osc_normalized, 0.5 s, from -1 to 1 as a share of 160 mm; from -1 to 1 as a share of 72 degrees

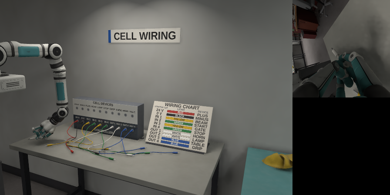R 367 84 37, -40 59 -70, -17 -80 -58, 16, tips 0 28 98, 5 -4 142, -7 -11 122, -6 3 142, -26 -8 109. Base. Camera -724 -1243 643, 89 42 -20, 43 -90 1

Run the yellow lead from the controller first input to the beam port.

[0.000, 0.006, -0.137, -0.002, -0.001, 0.006, 0.81, 0.000, 0.000, 0.000, 0.000, 0.000, 0.000, 0.000, 0.000, 0.000, 0.000, 0.000, 0.000, 0.000, 0.000, 0.000, 0.000, 0.000, 0.000]
